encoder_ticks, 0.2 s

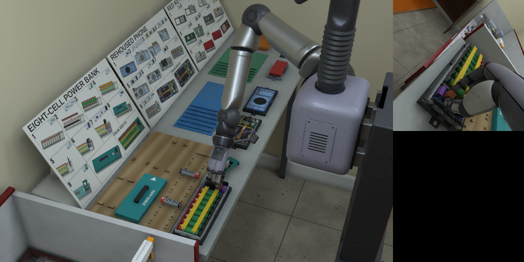R joints 113 27 29 126 6 3 -105, 318 1 39, -1 0 -100, 1 100 0, 7, tips 12 26 104, 13 53 105, 6 37 55, -8 34 50. Torso joints 826. Base. Camera -64 1010 1065, 33 -72 -61, -92 -40 -1
3328,2353,2378,3479,2111,2081,852,7,12,26,104,13,53,105,6,37,55,-8,34,50,826,0,0,2048

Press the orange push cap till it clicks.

3344,2353,2375,3489,2115,2079,856,7,12,26,105,13,53,105,6,36,59,-8,34,53,826,0,0,2048
